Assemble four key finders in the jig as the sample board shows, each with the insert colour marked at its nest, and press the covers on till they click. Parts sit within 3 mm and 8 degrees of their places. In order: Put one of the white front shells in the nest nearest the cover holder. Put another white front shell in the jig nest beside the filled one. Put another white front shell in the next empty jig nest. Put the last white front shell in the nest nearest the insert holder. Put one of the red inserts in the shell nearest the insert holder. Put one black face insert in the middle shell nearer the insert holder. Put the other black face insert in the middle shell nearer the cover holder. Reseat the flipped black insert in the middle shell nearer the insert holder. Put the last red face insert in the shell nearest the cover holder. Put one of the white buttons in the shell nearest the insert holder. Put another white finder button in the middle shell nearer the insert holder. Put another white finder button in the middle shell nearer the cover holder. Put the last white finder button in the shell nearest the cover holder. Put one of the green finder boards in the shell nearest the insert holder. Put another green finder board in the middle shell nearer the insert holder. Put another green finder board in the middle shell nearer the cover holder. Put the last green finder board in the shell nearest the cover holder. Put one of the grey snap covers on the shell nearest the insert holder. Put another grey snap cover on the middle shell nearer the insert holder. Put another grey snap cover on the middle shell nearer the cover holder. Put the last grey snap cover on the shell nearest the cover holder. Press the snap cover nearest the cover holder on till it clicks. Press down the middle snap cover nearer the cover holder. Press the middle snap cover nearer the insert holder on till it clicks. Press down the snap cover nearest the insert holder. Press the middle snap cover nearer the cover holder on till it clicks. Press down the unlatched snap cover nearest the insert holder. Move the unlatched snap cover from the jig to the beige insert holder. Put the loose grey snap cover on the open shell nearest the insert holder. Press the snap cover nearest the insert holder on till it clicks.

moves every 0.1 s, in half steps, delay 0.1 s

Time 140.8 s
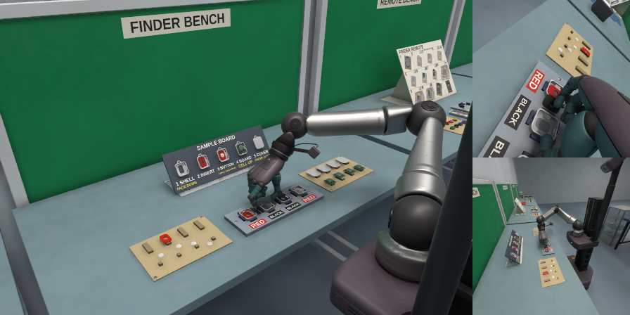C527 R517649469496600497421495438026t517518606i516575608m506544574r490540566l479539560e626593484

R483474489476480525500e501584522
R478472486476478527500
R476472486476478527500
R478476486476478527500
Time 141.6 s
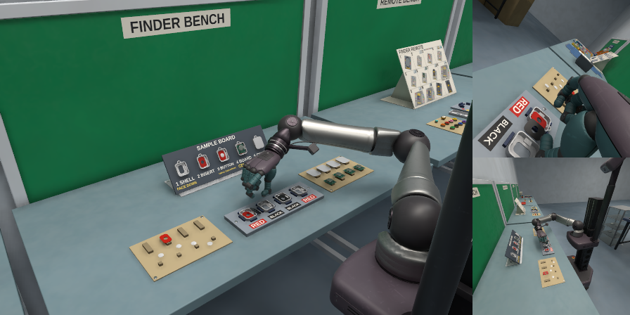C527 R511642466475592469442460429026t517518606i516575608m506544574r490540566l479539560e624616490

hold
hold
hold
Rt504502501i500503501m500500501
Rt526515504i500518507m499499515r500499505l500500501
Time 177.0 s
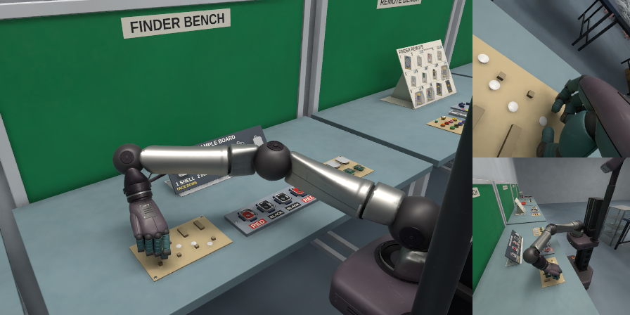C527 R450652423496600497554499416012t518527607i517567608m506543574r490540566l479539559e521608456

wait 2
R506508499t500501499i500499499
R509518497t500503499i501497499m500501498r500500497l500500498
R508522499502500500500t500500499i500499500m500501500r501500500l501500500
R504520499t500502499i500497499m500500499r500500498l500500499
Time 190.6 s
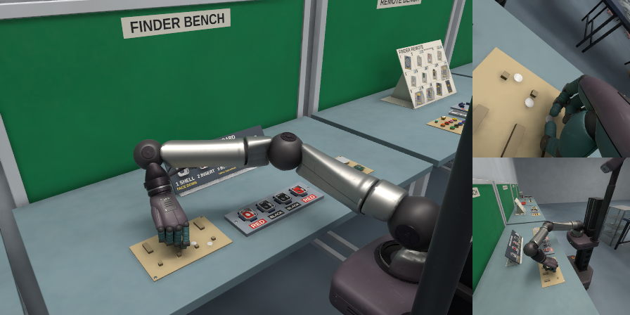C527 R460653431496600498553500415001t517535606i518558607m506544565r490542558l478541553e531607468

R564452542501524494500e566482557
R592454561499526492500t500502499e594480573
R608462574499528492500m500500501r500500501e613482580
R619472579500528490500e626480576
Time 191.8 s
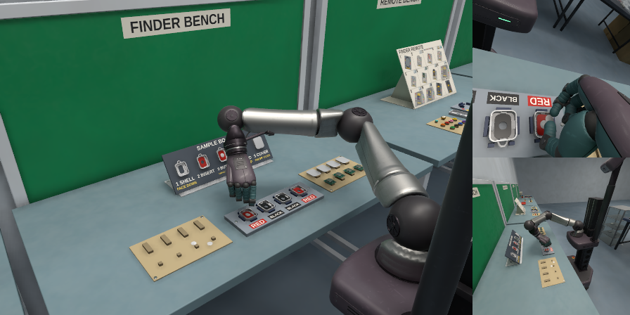C527 R508644463509600499512497401001t518535606i518558607m506544567r490542560l478540555e582600492

R557526537501522492500e564514506
R531520519501516494500e534510503
Re516504501
R506504503
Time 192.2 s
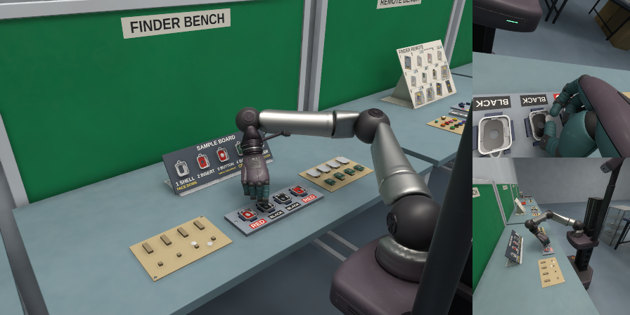C527 R517648469512599498501498400001t518535606i518558607m506544567r490542560l478540555e594601493

hold
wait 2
R500508498
R498516498500498500500
R498520498
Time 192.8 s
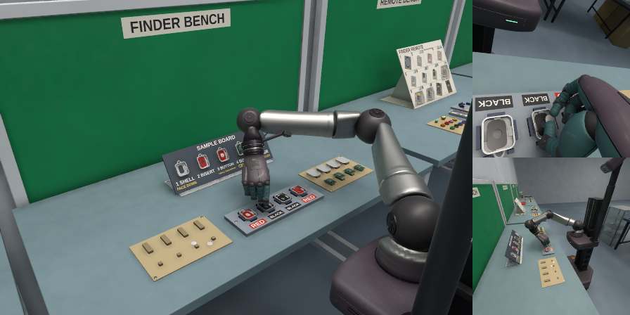C527 R518648470513599498500498400001t518535606i518558607m506544567r490542560l478540555e595601493

R500518500
R500512500
R502508500
hold
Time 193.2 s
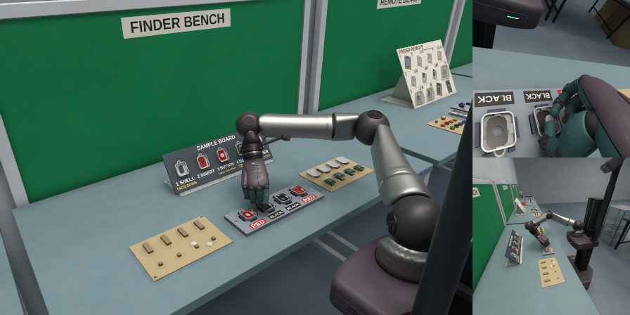C527 R517651470513599498501498400001t518535606i518558607m506544567r490542560l478540555e595603494

hold
hold
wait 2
R503500496t500501500i500499500
hold
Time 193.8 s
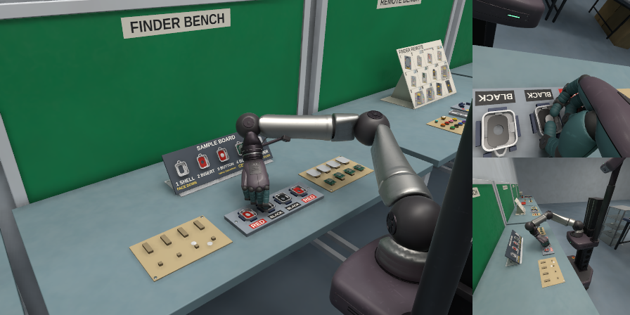C527 R518652470513599498501498400001t518535606i518558607m506544567r490542560l478540555e595603494

Rt500499500i500501500
Rt500498500i500502500
hold
Rm500500502r500500502l500500502
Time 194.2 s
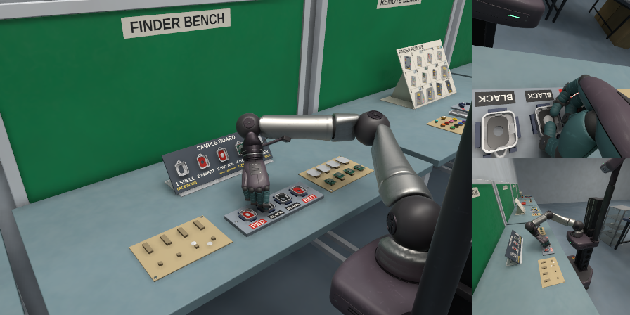C527 R518652470513599498501498400002t518534606i518559608m506544567r490542560l478540555e595603494

Ri500501500m500500505r500498503l501499503
Rm500500505r500498503
Rm500499503r500499503l501499502
R500496500m500500502l500500502
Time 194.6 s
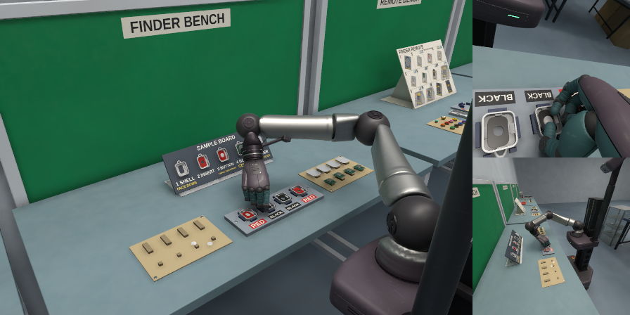C527 R518652470513599498501498400004t518534606i518561608m506543572r490540564l479539558e595603494

R500486498500502500500m500500502r500500502
R495474495500506502500t499494500i499506500
R477462480501518504500r500500501
R453458462503530507500
R428462442505538507500e477470492
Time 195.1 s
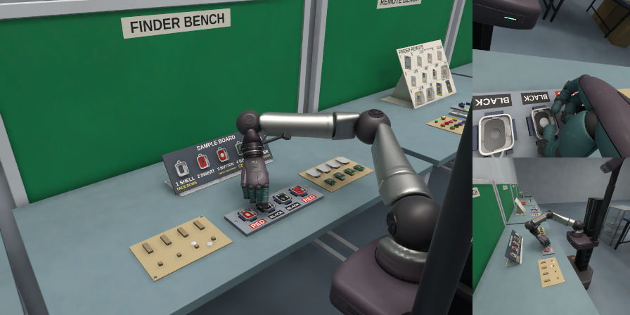C527 R517649469512599497498498400010t517529606i518565608m506543574r490540566l479539559e595601493

R408470429505542509500e463472492
R397478421505544509500e453474491
R392486416504544511500e447474490
R392494414504546511500e444470485
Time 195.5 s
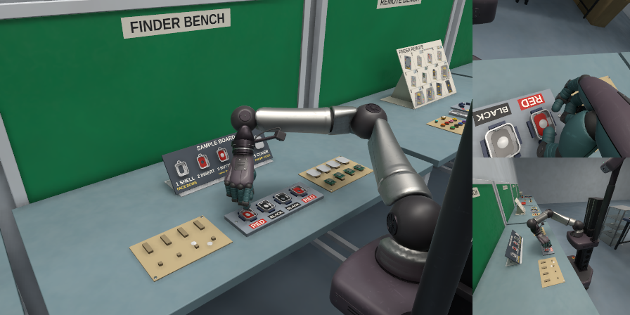C527 R504644460508600498477500403012t517528606i517567608m506543574r490540566l479539559e590596492

R390502414504546511500e438470482
R392510414506546511500e435466478
R394518416506544511500e431466475
R403526424506544511500
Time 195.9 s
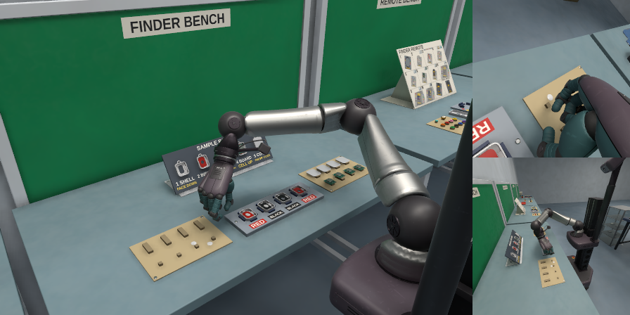C527 R486644447503600499454501411012t517528606i517567608m506543574r490540566l479539559e581592489

R416534432504544511500
R439538450504542511500
R463536468503536509500
R482526485503524507500
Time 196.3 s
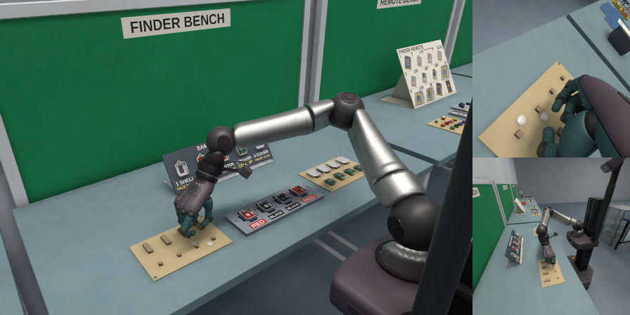C527 R472649436499600502434501425012t517528606i517567608m506543574r490540566l479539559e571585485

hold
hold
hold
hold
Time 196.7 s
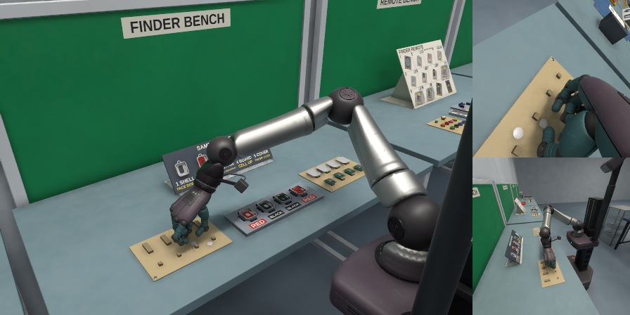C527 R469652434497600504427500432012t517528606i517567608m506543574r490540566l479539559e570582483

R504510501t500502500i500499500
R504520501i500497499m500500499r500500499
R504524501t500503500i500497500m499500500r500501500
R502520498i500498499m500500499
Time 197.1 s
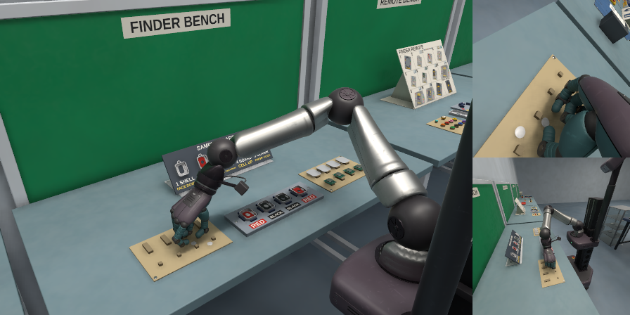C527 R469654434497600504427500432010t517529606i517565607m506543574r490540566l479539559e570582483

R502512498i500499500m500500501r500500501
Ri500498499m501500500r500500499
Rt500499500i500500501m500500501r499500500
R502500500t500501500i500498500m500500499r500500499
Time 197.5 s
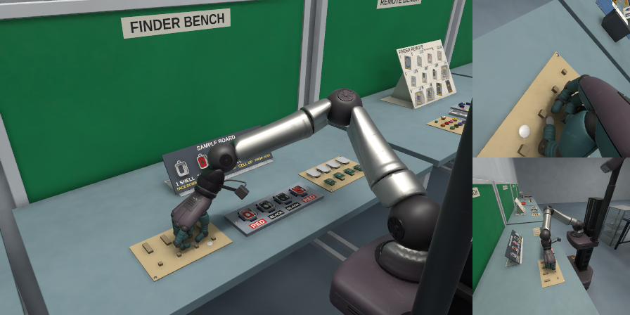C527 R469656434497600504427500432008t517531606i518564607m506543574r490540565l479539559e569583483

Rt500503501i500496501m499500500r500500501
Rt500504500
Rt500504500i500496500
Ri500497500
Rm500501501
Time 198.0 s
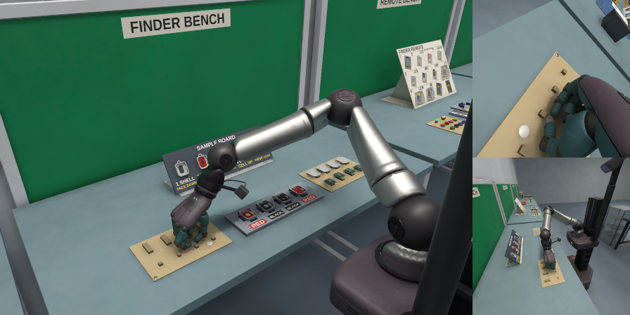C527 R469656434496600504427500432002t517535606i518560608m506543574r490540566l479539559e569583483

Rt500498499m500501500
Rt501500498i501497498m501501498r500500497l500500498
Rt501501499i501496499m500500497
Rm500500497r500500497l501500497
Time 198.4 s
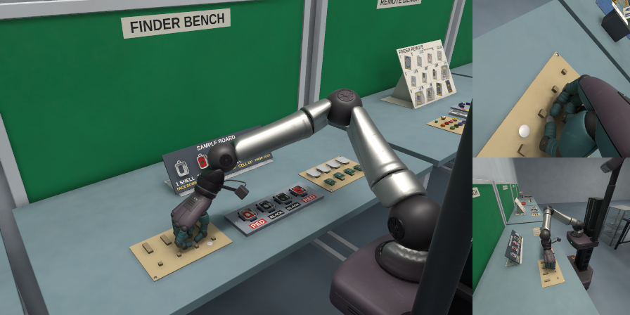C527 R469656434497600504427500432001t518534605i519558607m506544572r490540565l479539558e569583483

R502498498t500503499m500500497r500500497
Ri500497499m500500497r500500497l501501498
R502498498t500504499m500500497r500500497l500500498
R502496498m500500497l500501498
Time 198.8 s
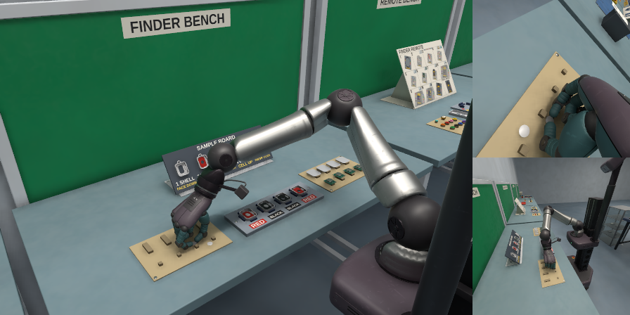C527 R469656434497600504427500432001t518534606i519557607m506544569r490540561l479540555e569583483

R502492500
R502486500m500501498r500501498l500501499
R502482500
R502484500
